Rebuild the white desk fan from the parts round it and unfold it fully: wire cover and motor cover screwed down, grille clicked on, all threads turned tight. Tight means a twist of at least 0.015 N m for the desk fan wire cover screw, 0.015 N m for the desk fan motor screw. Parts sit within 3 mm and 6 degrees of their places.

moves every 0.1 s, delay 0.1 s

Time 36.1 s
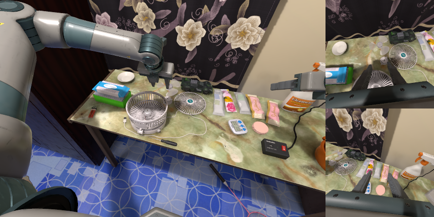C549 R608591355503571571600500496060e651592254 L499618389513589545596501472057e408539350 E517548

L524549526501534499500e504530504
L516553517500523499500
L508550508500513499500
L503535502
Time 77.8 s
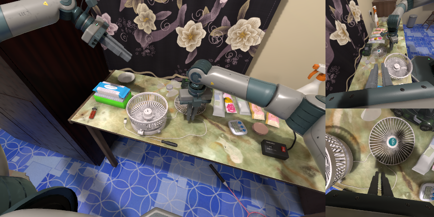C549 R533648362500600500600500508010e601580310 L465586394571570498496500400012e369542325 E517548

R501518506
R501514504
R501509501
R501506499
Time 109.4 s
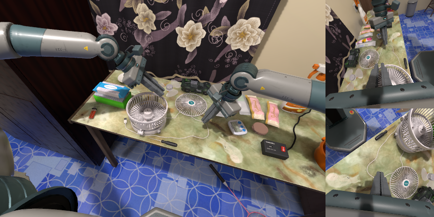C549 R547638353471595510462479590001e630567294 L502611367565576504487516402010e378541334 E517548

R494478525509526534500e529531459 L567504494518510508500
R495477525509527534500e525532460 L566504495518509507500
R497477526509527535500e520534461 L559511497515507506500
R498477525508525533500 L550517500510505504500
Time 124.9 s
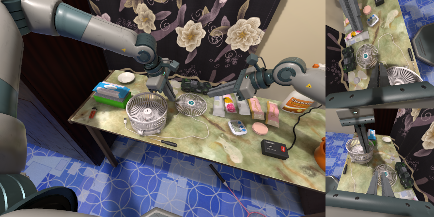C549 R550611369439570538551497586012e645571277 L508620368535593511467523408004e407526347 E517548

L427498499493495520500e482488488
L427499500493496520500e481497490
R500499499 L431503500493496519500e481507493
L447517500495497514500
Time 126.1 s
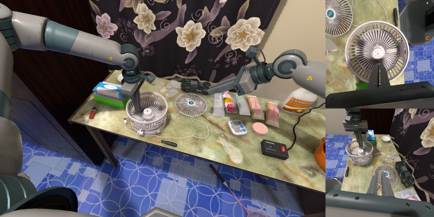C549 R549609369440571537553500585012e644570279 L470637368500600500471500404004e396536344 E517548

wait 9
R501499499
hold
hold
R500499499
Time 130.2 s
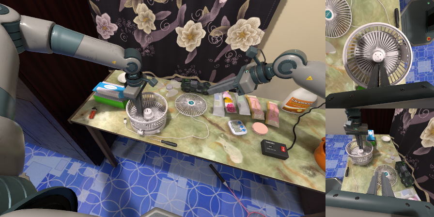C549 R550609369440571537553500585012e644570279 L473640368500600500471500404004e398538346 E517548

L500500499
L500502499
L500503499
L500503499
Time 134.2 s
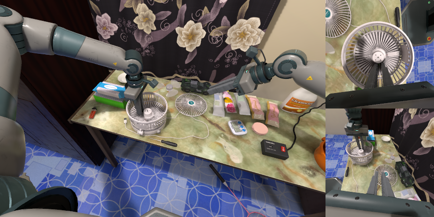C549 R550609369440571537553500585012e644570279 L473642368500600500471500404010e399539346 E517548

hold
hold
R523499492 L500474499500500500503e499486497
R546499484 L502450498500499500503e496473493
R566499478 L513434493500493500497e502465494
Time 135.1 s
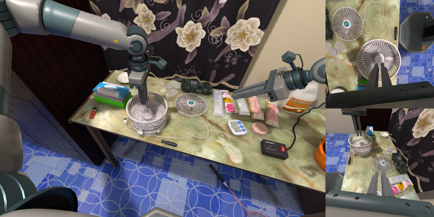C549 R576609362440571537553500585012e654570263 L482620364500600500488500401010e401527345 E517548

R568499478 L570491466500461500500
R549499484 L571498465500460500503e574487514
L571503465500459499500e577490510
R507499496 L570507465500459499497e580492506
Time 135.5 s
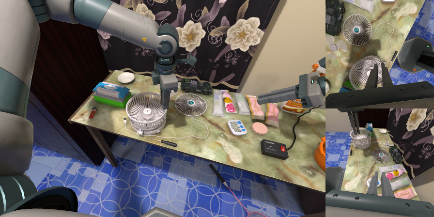C549 R596609355440571537553500585012e659569249 L505617353499600500532501405013e422520350 E517548

L569510466500459499500e579495502
L569511466500460499500
L570512466500460499500
L569516466500461499500
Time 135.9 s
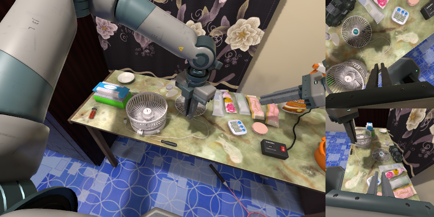C549 R597609355440571537553500585012e660569248 L531621341499600500575501434010e455517351 E517548

L568520466500461499500
R499499500 L566526467500462499503e576515484
L564530469500463499500e574517480
L558536472500467499497e568524480
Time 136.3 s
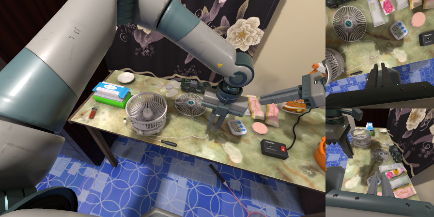C549 R597609355440571537553500585012e659569248 L551627332499600500594501467013e474520348 E517548

L549540476501472499500e558531482
L532544484501481499500e541533488
L516545491e526533494
L505532497500496499500e513523498
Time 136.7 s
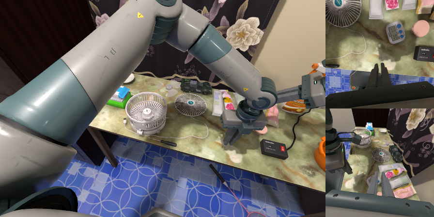C549 R597609355440571537553500585012e659569248 L566643324499600500600501497010e496531341 E517548

L500517499e505513500
L499505500500500499503e502505500
Le500504501
L499499499500500500497
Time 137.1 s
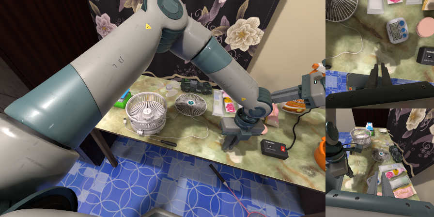C549 R597609355440571537553500585012e659569248 L567648324500600500600500498013e498533341 E517548

L499499499500500500497
hold
hold
hold
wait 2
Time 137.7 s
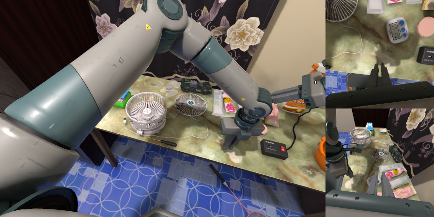C549 R597609355440571537553500585012e659569248 L567648324500600500600500498010e498533341 E517548

L499499500500500500503
R498498499 L498499500
L498499500500500500497
hold
R498499500 L498499500
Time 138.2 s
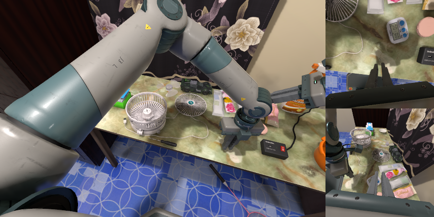C549 R597609355440571537553500585012e659569248 L567648324500600500600500498013e498534341 E517548

hold
hold
hold
hold
L502508502501497499500
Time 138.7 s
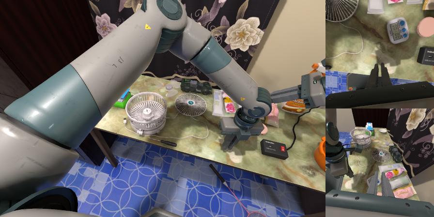C549 R597609355440571537553500585012e659569248 L567648324500600500600500498010e497533341 E517548

L505517504501494499500e502523503
L504520504500495499503e502528504
L503516503e499527505
L500509502500499500497e499517503
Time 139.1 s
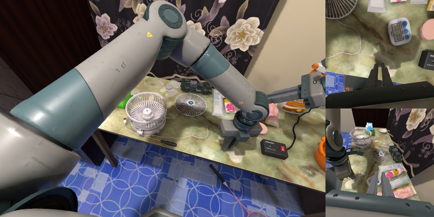C549 R597609355440571537553500585012e659569248 L568653326500600500600500502013e498538342 E517548

L499505500e499512502
L499503499e502508500
L499503499
hold
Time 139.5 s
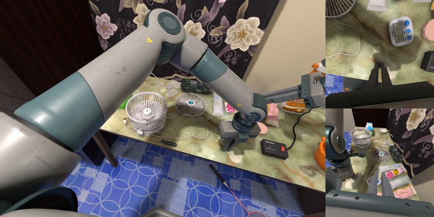C549 R597609355440571537553500585012e659569248 L568655326500600500600500503010e498542343 E517548

hold
hold
L499500499500500499503
L499500499500500499503
L499500499500500500497
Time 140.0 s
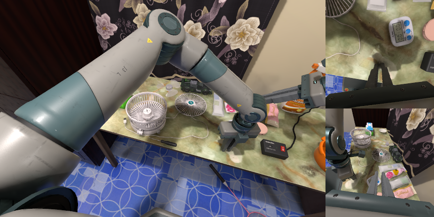C549 R597609355440571537553500585012e659569248 L568655326500600500600500503013e498542343 E517548

hold
hold
hold
hold
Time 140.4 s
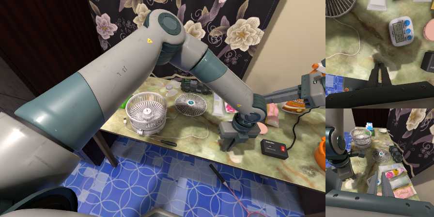C549 R597609355440571537553500585012e659569248 L568655326500600500600500503009e498543343 E517548

hold
L500500500500500499497
hold
L500499500
L499499499500500500497
hold
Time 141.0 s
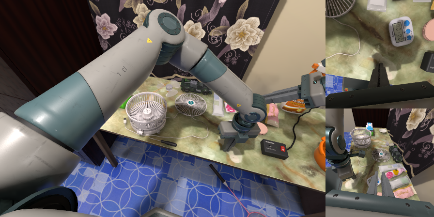C549 R597609355440571537553500585012e659569248 L568655326500600500600500503000e497543343 E517548

hold
hold
hold
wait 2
L499499500500500500510
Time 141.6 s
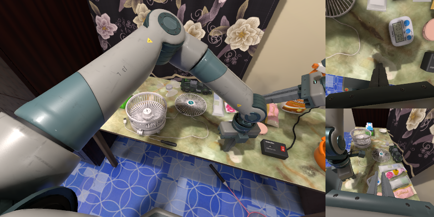C549 R597609355440571537553500585012e659569248 L568655326500600500600500503000e498542343 E517548

L499499500500500500509
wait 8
L499499499
L499498499
hold
hold
L499499499
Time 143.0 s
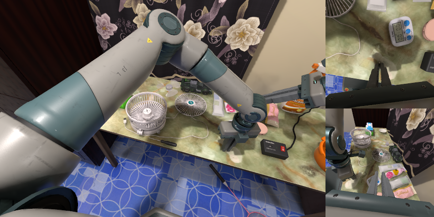C549 R597609355440571537553500585012e659569248 L568655326500600500600500503008e498542343 E517548

L499500499
hold
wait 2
L499499499500500499497
hold
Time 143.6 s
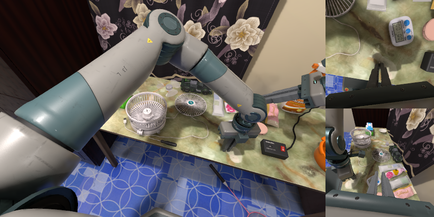C549 R597609355440571537553500585012e659569248 L568655326500600500600500503008e498543343 E517548

L499500499
hold
hold
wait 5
R499499499500500500503 L499479500
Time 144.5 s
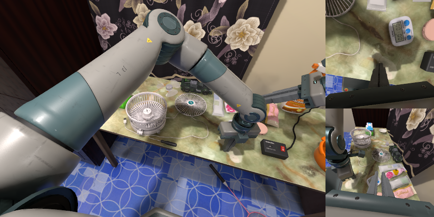C549 R597609355440571537553500585012e659569248 L568655326501600500600499503001e497542343 E517548

L498460501502502500500
R499498499500500500497 L495453511508512499500
L491462520514523498500
L489474529519532497500
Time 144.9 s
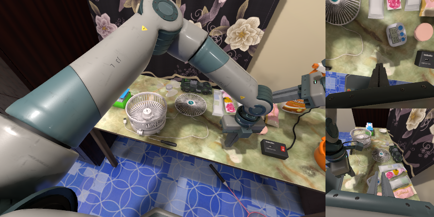C549 R597609355440571537552500585012e659569248 L567643328502600507600498492001e495532343 E517548

L489481533521536497500
L489484534522537497500
R496500500501499499500 L490484533522538497500e484474500
R485502502507490497503 L490484533522538497500e482476501
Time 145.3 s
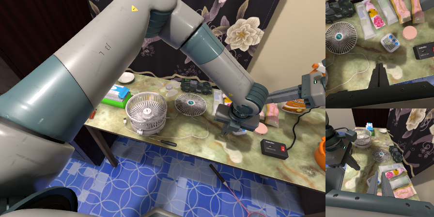C549 R597609355440571537553500585012e659569248 L564638338511596525590501457001e491525342 E517548

R471505504513479494500 L490484532522538497500e478480503
R461508506518471493497 L490484531522538497500e467493512
R457509507520467492500 L490484530522538497500e456507520
R456510507521466491500 L491484529522538496500e444522527
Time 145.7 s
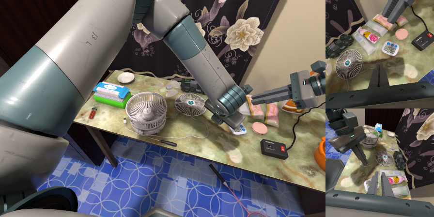C549 R588611357436569533532485594012e657571253 L561633349529587540564514424001e484518344 E517548

R456510507520467491500 L492484528522538496500e433534530
R458514507517472492500 L492483528523538496500e424542529
R460519508514479495500 L491484526522536496500e425544523
R462525508508487497503 L493488519516526497500e445533514
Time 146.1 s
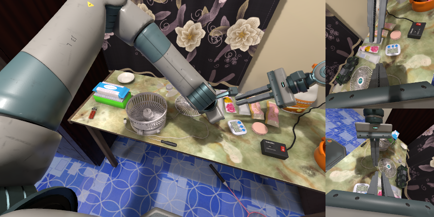C549 R573616359432569524493461592012e651578265 L559628359553573543523536410001e457529354 E517548

R466527508 Le468519507
R477520506502498499497
R488511503 L500498500
hold
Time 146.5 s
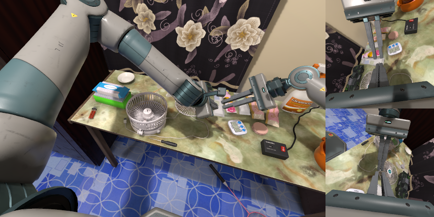C549 R565623362432569522487458590012e647582269 L558626362559569541513542410001e449534356 E517548

hold
hold
hold
R499499499500500500503
hold
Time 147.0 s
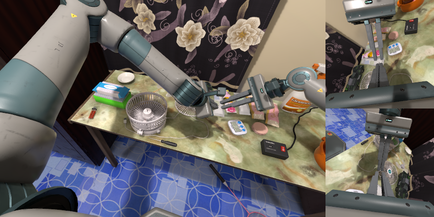C549 R564623362432569523487458590015e647582270 L558626362559569541513542410001e449534356 E517548

R499499499500500500497
hold
hold
hold
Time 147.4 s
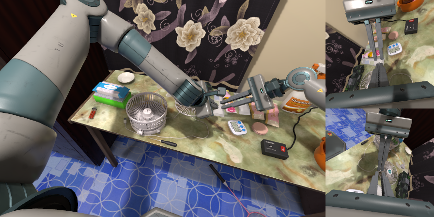C549 R564624362432569523487458590012e647582270 L558626362559569541513542410001e449534356 E517548

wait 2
R496500500
R494502500500500500503
R493503501
R493502500500500500497
R495501500
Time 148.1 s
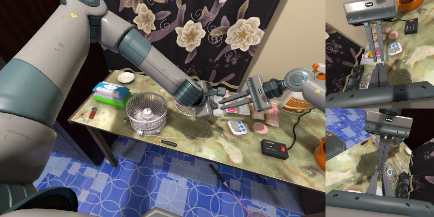C549 R563624362432569523487458590012e646583270 L558626362559569541513542410001e449534356 E517548

R496501500
hold
hold
R499499499
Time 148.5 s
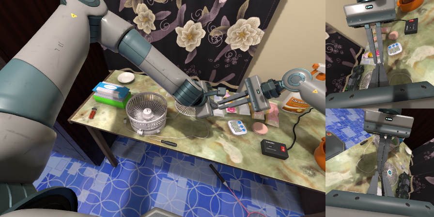C549 R562625362432569523487458590012e646583271 L558626362559569541513542410001e449534356 E517548

R499499499500500500503
hold
R499499499500500500497
hold
hold
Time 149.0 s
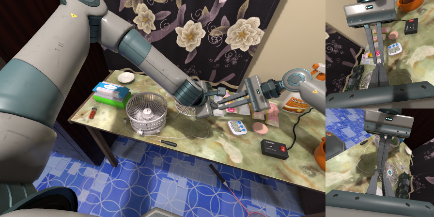C549 R562625362431569523487458590011e646583271 L558626362559569541513542410001e449534356 E517548

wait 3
R500498499500500500503
hold
R499498499500500500497
hold
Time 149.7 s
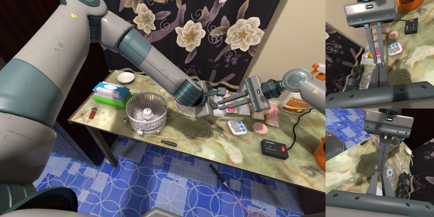C549 R562625362431569523487458590014e646583271 L558626362559569541513542410001e449534356 E517548

hold
hold
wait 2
R499499500500500500497
hold
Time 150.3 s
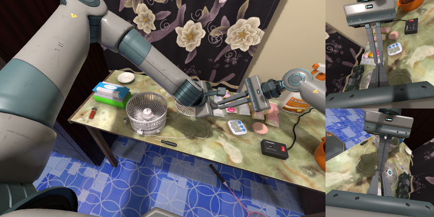C549 R562625362431569523487458590007e646583271 L558626362559569541513542410001e449534356 E517548

hold
hold
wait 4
R499499499500500499497 L499499499500500500511
hold
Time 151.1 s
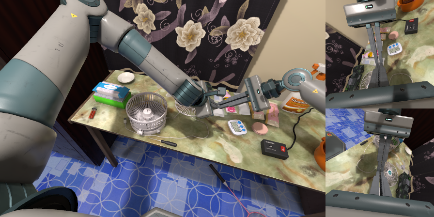C549 R562625362431569522487458590004e646583271 L558626362559569541513542410001e449534356 E517548

hold
R499499499500500500507
hold
hold
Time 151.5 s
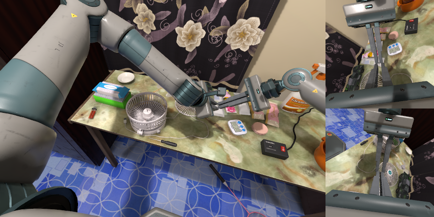C549 R562625362432569522487458590004e646583271 L558626362559570541513542410012e450534356 E517548

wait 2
R497491497498503497500 L474496496499501499500e464518503
R491484495496505494500 L448494493498501499500e431525502
R474484496493509490500e493473522 L425491492495502498500e401528496
R456490498491510487500 L418487494493503498500e394513486
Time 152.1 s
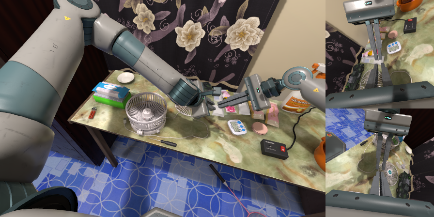C549 R561623362434571523488460591004e645581271 L552625361559570540512541410012e440537356 E517548

R446496500490512485500 L419486495491504497500e395508475
R443499501490512484500 L420486496490505497500e398496465
R442499501489513484500 L421486496490505497500
R443498501490513485500 L422485496490505498500e413482452
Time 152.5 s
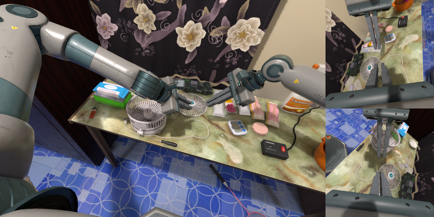C549 R547621361449583522494472596004e639572284 L526622360562571532510533406012e406541350 E517548

R447498500491512486500 L429486496490504498500e429479453
R453498499492511488500 L437487496491504498500
R458499499492510489500 L443488497492503498500e451484457
R460498499492510490500 L445489498493503498500e452502456
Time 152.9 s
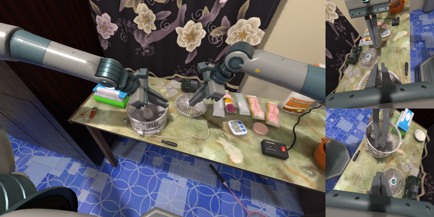C549 R529621362466592517504483598004e622563302 L502618358566573520506522403012e380535334 E517548

R460498499493509489500 L445489498492503498500e450524454
R457497499493510489500 L442489498492504498500e450539451
R452498499492511487500 L435487495491505498500e450542445
R448499498490512486500 L428485495490505498500
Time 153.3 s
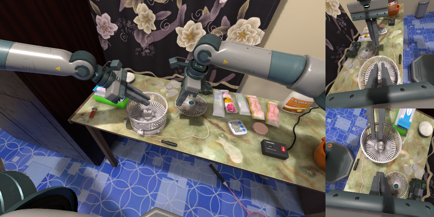C549 R513621362481598511515492599004e598556315 L480614358568572511503512401012e358544313 E517548

R445500498490512486500 L423484494490505497500
R451508498491511487500 L431485494491505497500
R466521498494507491500 L455490495
R483535498 L479494497
